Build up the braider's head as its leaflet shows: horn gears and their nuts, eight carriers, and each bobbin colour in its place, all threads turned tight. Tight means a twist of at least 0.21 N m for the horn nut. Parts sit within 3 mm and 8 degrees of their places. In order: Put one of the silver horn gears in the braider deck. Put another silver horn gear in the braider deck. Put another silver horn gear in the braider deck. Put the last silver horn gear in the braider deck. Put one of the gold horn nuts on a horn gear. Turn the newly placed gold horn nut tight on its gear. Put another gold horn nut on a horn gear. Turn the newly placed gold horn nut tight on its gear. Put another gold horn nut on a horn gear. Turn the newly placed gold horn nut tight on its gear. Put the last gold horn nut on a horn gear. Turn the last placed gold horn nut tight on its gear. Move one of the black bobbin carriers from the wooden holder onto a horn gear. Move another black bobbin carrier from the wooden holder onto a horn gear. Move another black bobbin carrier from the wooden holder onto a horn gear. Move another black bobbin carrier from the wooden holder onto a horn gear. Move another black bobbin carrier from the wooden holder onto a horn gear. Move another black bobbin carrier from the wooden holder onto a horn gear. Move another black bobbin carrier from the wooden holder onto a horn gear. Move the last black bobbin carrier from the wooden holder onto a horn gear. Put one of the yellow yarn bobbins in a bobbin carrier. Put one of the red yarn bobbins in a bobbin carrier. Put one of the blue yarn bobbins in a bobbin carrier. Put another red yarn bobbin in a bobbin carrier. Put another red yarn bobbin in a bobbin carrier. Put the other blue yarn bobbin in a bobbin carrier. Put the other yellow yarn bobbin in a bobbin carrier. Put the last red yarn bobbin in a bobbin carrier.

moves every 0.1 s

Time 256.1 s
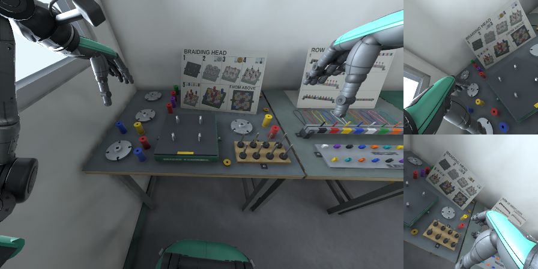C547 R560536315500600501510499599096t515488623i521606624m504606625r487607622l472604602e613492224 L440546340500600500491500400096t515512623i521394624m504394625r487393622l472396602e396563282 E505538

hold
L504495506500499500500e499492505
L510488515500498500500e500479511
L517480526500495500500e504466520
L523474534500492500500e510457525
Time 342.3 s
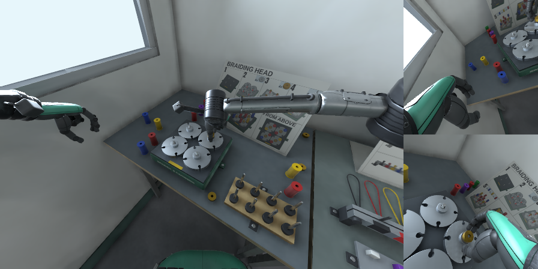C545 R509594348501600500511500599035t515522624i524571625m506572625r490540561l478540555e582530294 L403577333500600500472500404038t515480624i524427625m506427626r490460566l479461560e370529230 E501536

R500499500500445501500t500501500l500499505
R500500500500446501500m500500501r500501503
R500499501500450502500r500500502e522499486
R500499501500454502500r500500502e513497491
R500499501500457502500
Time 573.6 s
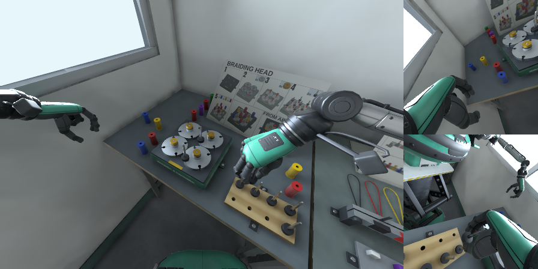C545 R531582296501600500401501486019t515529625i524564626m506562625r490542557l478542551e621541253 L403577333500600500471500404038t515480624i524427625m506427626r490460566l479461560e370529230 E501536

R462493541501519501500
R462495541501520501500
R463495542501520500500
R463495542501520500500
R463494542501521500500t502518495r500501499e470496534
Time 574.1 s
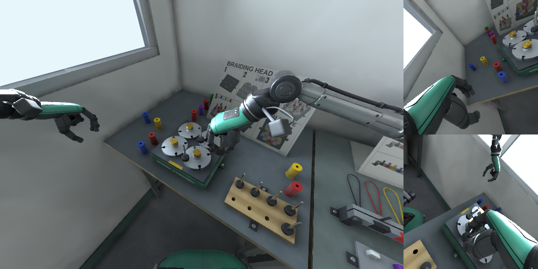C545 R511579319500600499403501522019t515529625i524564626m506562625r490542556l478542551e608544274 L403577333500600500471500404038t515480624i524427625m506427626r490460566l479461560e370529230 E501536

R463494542501521500500
R463494542501520500500m500493497
R463495542502519500500
R463495542502519500500
R463496542501518500500
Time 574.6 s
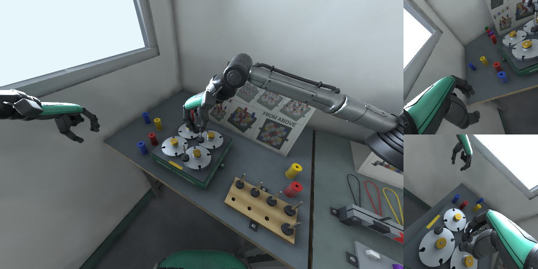C545 R492576340501600499415501553020t515528625i524564626m506562625r490543556l478542551e590541290 L403577333500600500471500404038t515480624i524427625m506427626r490460566l479461560e370529230 E501536

R463501542501517500500
R464508541502516500500e454496518
R468519536502515500500e459500513
R475530529501513501500e467508508
R484537519501510501500t501517495e478514503
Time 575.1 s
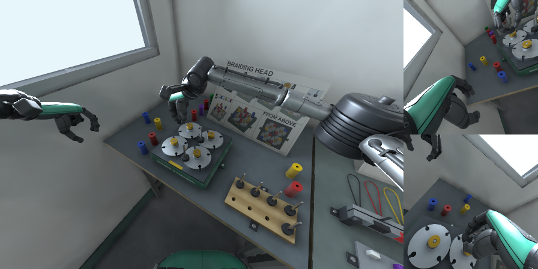C545 R478582357500600499430501571020t515528625i524564626m506562625r490543556l478542551e569540298 L403577333500600500471500404038t515480624i524427625m506427626r490460566l479461560e370529230 E501536

R493535510501507500500
R499524504502504500500
R500513500501502500500
R501504500
hold
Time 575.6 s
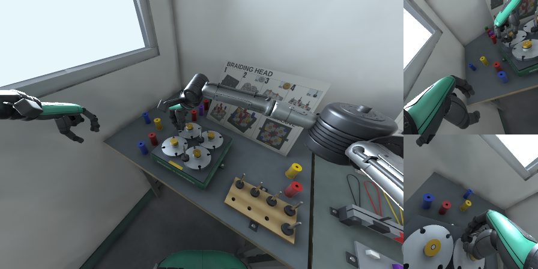C545 R476592359500600500435500576020t514528625i524563626m506562625r490543556l478542551e565545298 L403577333500600500471500404038t515480624i524427625m506427626r490460566l479461560e370529230 E501536

hold
R500501501
R501503501
R500505501
R501505500
R500506500
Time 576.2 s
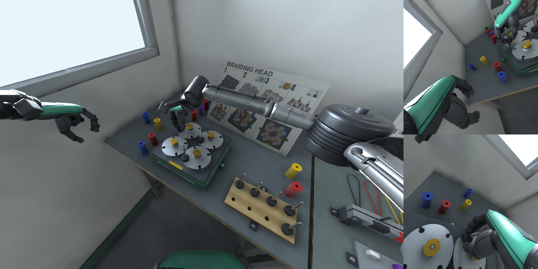C545 R476594360500600500435500576020t514528625i524563626m506562625r490543556l478542551e565546298 L403577333500600500471500404038t515480624i524427625m506427626r490460566l479461560e370529230 E501536

R500508500
R500510500
R500509500
R500506501
hold
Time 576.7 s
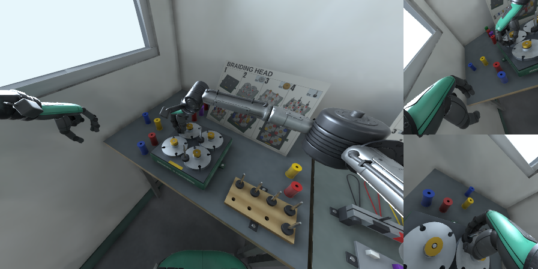C545 R476598360500600500435500576020t514528625i524563626m506562625r490543556l478542551e565548298 L403577333500600500471500404038t515480624i524427625m506427626r490460566l479461560e370529231 E501536

Rt503519495m500494498
hold
hold
Rt501510498i499495498m500497499 Lt500499500m500501500
Rt499500500i499500500m500500499 Lt501493499i500503500m500504499r500500499l500500499
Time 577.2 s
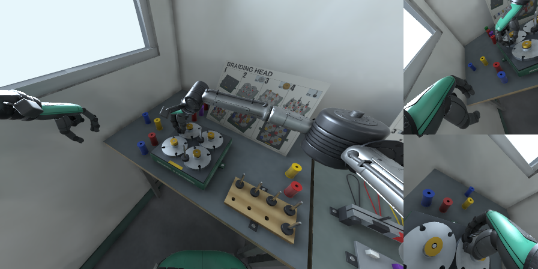C545 R476597360500600500435500576020t514527625i524563626m506562625r490543556l478542551e565548298 L403577334500600500471500404038t515480624i524427625m506427626r490460566l479461560e370529231 E501536

Rt500499500i500501500m500501500 Lt500498500i500502500m500503500r499500500l501500500
Rt500499500i500502500m500502500 Lt500495499i500503499m500503499l500500499
Rt500498500i500502500m500502500 Lt500489498i500506499m500506498r500500498l500499498
Rt500497500i500503500m500503500 Lt500500501i500501500m500501500r500500501l500499500
Rt500492500i500509500m500509500r500499504l501498502 Lt500497500i500502500m500502500r500500499l501500499
